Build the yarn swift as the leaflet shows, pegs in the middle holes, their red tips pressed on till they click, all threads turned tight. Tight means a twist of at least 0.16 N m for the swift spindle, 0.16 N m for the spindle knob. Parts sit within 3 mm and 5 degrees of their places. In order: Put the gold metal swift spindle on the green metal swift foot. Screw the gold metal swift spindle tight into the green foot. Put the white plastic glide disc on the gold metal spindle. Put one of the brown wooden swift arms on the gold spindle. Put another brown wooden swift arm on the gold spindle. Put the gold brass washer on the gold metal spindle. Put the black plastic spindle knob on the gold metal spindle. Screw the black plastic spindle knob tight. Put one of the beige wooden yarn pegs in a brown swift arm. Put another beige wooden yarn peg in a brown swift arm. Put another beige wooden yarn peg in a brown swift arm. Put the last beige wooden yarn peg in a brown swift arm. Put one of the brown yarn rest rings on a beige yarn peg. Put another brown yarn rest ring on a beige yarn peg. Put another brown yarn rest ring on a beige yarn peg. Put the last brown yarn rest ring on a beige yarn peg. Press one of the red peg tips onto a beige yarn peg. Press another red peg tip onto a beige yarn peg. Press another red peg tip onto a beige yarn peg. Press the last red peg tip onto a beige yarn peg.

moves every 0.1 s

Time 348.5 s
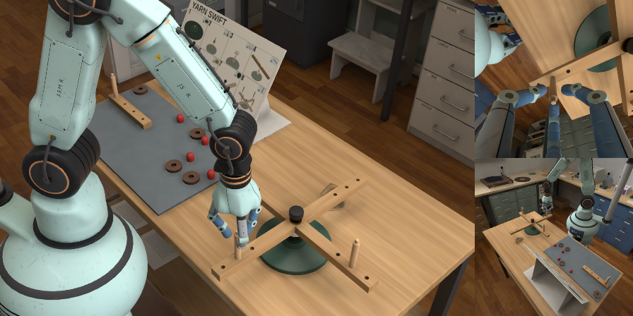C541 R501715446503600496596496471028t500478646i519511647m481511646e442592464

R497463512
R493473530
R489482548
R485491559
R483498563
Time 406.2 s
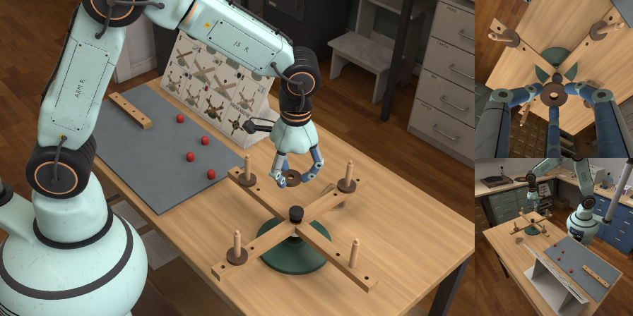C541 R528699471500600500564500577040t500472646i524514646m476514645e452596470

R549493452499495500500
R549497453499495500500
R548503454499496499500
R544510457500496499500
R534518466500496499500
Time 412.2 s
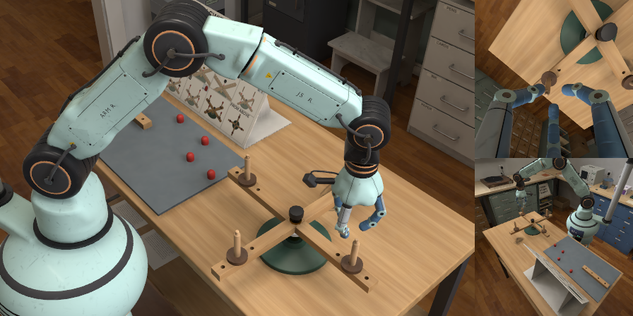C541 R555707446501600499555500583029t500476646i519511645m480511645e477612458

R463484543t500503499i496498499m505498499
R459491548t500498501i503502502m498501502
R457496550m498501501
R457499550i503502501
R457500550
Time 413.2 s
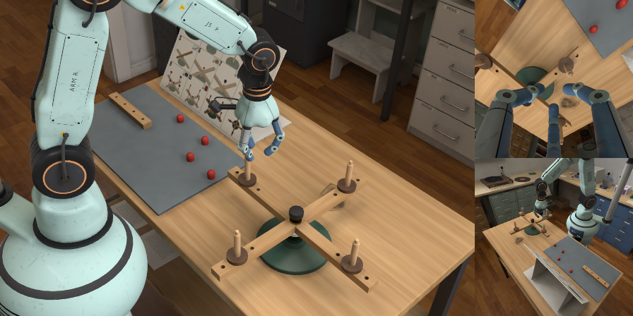C541 R508704500501600499555501583034t500475647i521513647m478512646e441593476

R459513549
R460518548
R461527546
R464535543
R471544535
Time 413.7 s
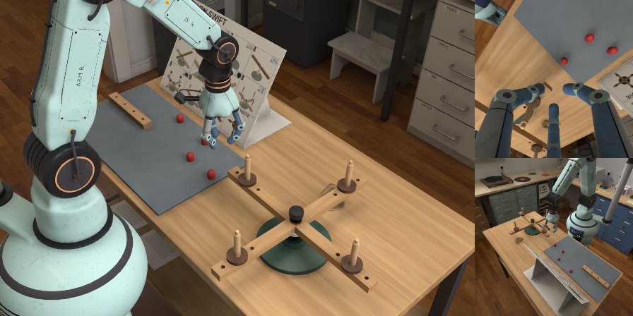C541 R487718524501600499555501584034t500475647i521513647m478512646e438593484

R478549526
R487546516
R493540508
R497528503
R499515501
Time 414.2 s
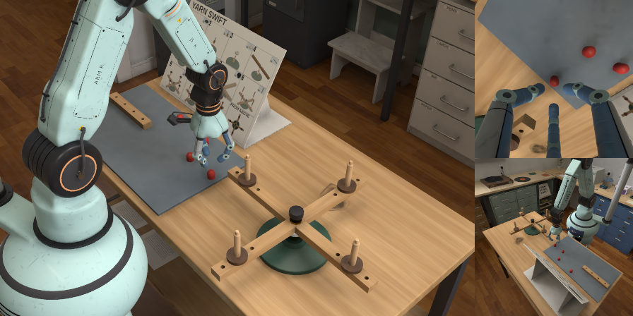C541 R482738530500600499555501583034t500475647i521513647m478512646e448602498

R499507500
R500504500
hold
hold
hold
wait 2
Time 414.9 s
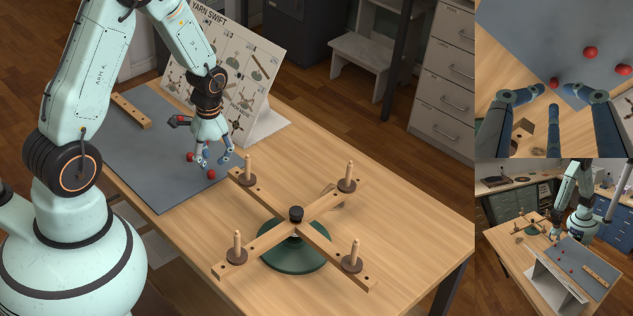C541 R482739530500600500555500583034t500475647i521513647m478512646e450603499

R500506500
R500513500
R500520500
R500524500
R500519500500500499500
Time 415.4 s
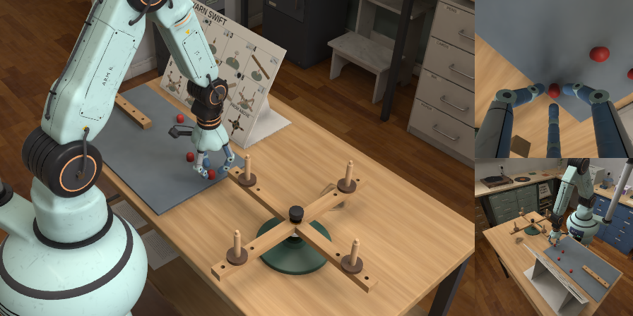C541 R482748530500600500555500583034t500475647i521513647m478512646e454607504

R500512500
hold
R500501500
hold
hold
Rt500512500i490494500m510495500
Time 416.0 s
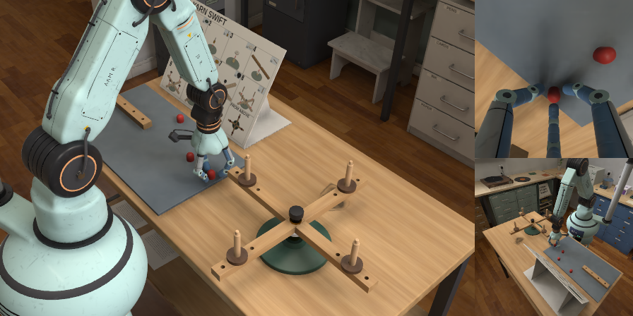C541 R482750530501600500555500583033t500475647i521513647m478512646e456609505

hold
Rt500504500i497498500m503499500
Rt500505497i493496496m507496496
Rt500511494i485491491m515491491
Rt500516492i480488488m520488488
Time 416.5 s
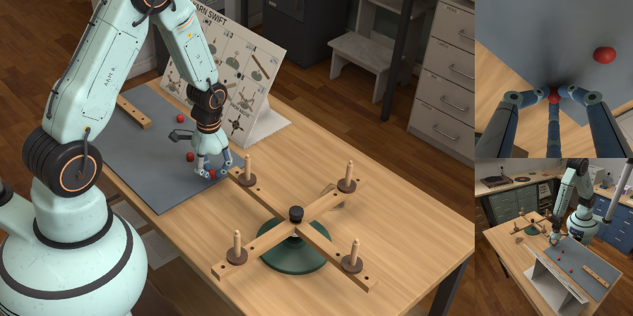C541 R482750530501600500555500583017t500484646i514508646m485509646e456609505

R500501500
R500502500i481490489
R500502500
hold
hold
R500494500
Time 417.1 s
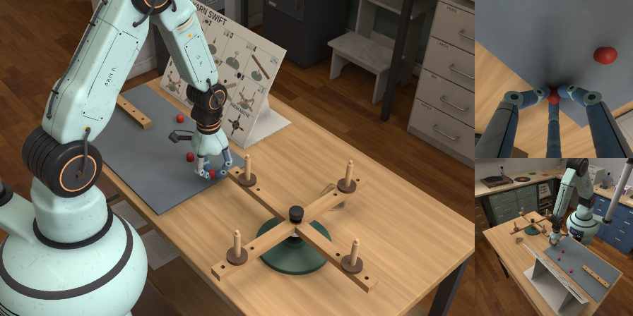C541 R482751530501600500555500583016t500485646i514508646m486508646e456609506

R500485499
R501470494500501500500
R503458486500502500500
R506453474500504500500
R508454462500506501500
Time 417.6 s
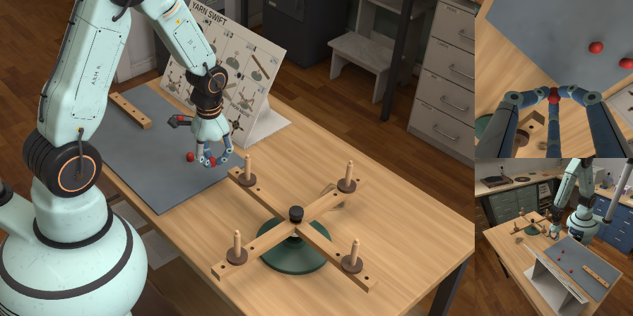C541 R483736526501600500557499582016t500485646i514508646m486508646e446599493

R510458453499509501500
R511463447499510500500
R512468444499510500500
R512472442499510500500
R513475441499510500500
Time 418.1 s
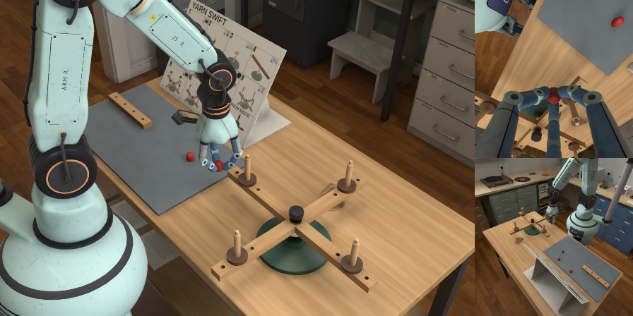C541 R490714495501600501571499570016t500485646i514508646m486508646e431590474

R513477440498510501500
R514478440498510501500
R514479439499511500500
R513482440499511500500
R512487444498510500500
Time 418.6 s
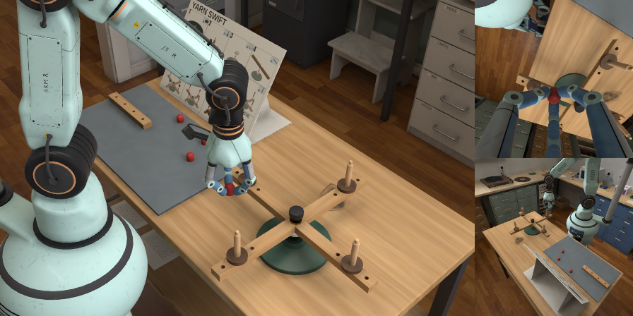C541 R497702463500600501583499555016t500485646i514508646m486508646e427588468

R511498453498508500500
R508507465498507500500
R505511479498505500500
R502510491499503500500
R500507498
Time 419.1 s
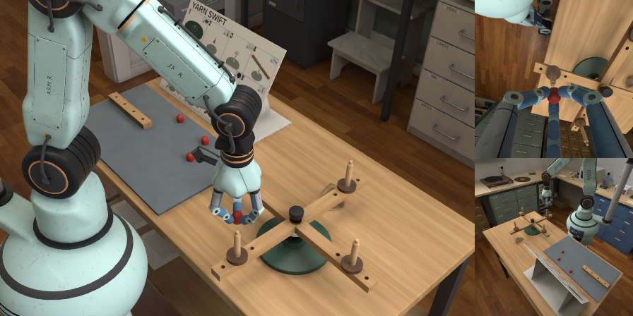C541 R500704446500600500589500545016t500485646i514508646m486508646e433590465

R500504500
hold
hold
hold
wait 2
R500505499
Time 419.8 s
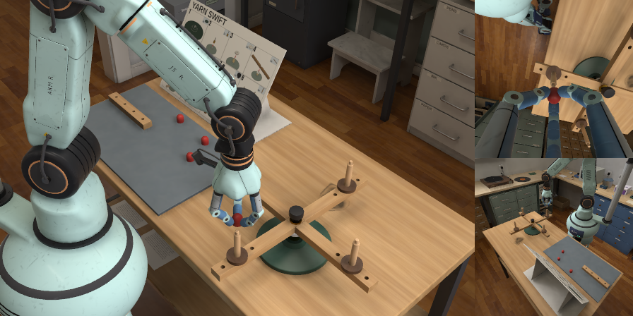C541 R500705446500600499589500545016t500485646i514508646m486508646e434590465

R500511498
R500513499
R500512500
R498512498502500497500
R496510497504500495500
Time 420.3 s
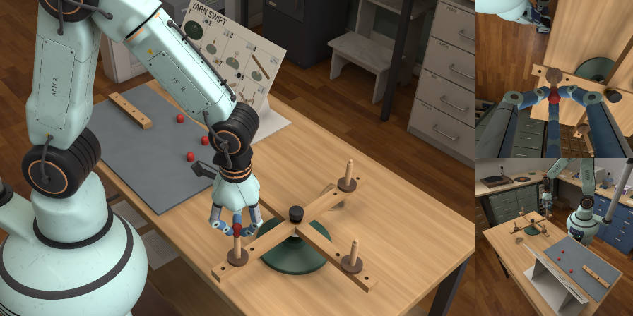C541 R500712446502600502589497545016t500485646i514508646m486508646e438591464

R496506497
R498503499
hold
hold
hold
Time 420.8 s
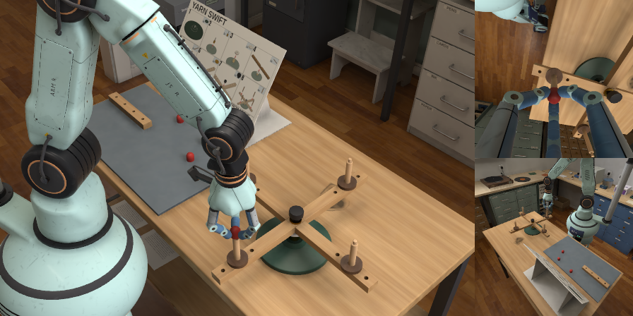C541 R499713445504600503589495545016t500485646i514508646m486508646e437590463

R500505500t500518490i478488486m522487486
R500509500t500526483i468483475m531481475
R500510500t500527482i467482473m533481473
R500509500m533480473
R500510500
